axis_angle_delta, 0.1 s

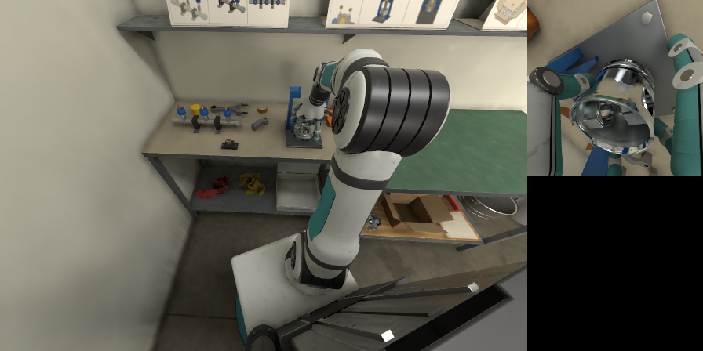R 575 -242 83, 33 -8 -94, 23 97 0, 83, tips 0 -49 146, 89 -29 145, 29 40 146, -29 40 146, -100 -32 140. Base. Camera 12 160 571, 57 -20 -80, -33 -94 0

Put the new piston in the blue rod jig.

position: -0.1 0.1 -0.2; gripper: 6.8; thumb: 0.0 3.3 -1.2; index: 0.1 0.0 0.0; middle: -1.6 -2.5 -0.9; ring: 1.7 -2.5 -0.9; little: 0.0 0.0 0.0
